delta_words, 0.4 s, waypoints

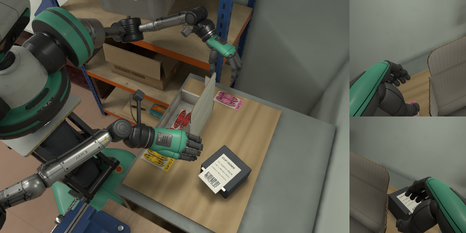R 17 704 372, 39 87 29, 90 -29 -32, 54, tips 15 12 124, 21 81 125, 4 81 125, -12 81 122, -28 84 109. L 150 705 630, 7 90 -43, -84 29 46, 54, tips 15 -12 125, 21 -82 126, 4 -81 125, -13 -81 122, -27 -84 109. Base. Camera 888, -2 83 55, 100 3 0

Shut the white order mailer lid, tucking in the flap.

R away 25 tipaway 1 ccw 4 tipright 3 close 13t500507500i500493500m500493500r500492500l500494500 L left 21 up 1 near 18 tipnear 4 cw 8 close 13t500493500i500507500m500507500r500507500l500508500 B500500500
